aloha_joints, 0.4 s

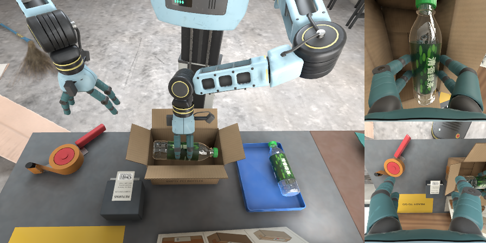R joints 98 52 -103 105 -87 83 127, 471 -216 311, 0 0 -100, -26 96 0, 112, tips 19 -66 131, 19 66 131, -19 66 131, -19 -66 131. L joints 79 22 -108 101 -123 75 105, 458 52 174, 30 9 -95, 91 26 31, 52, tips 19 34 131, 19 -34 131, -19 -35 131, -19 34 131. Torso joints 840. Base. Camera 781 127 739, -59 -15 -79, -25 97 1
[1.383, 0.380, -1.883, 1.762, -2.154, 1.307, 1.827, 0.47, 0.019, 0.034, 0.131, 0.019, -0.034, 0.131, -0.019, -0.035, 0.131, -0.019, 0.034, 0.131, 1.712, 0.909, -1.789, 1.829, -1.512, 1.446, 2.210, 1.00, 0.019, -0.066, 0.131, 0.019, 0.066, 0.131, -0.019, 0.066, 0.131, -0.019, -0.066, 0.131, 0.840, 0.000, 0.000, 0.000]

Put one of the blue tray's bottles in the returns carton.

[1.190, 0.285, -1.968, 1.513, -2.310, 1.136, 1.837, 0.33, 0.019, 0.031, 0.130, 0.019, -0.028, 0.130, -0.019, -0.027, 0.130, -0.019, 0.027, 0.130, 1.712, 0.910, -1.789, 1.829, -1.512, 1.446, 2.209, 1.00, 0.019, -0.066, 0.131, 0.019, 0.066, 0.131, -0.019, 0.066, 0.131, -0.019, -0.066, 0.131, 0.840, 0.000, 0.000, 0.000]
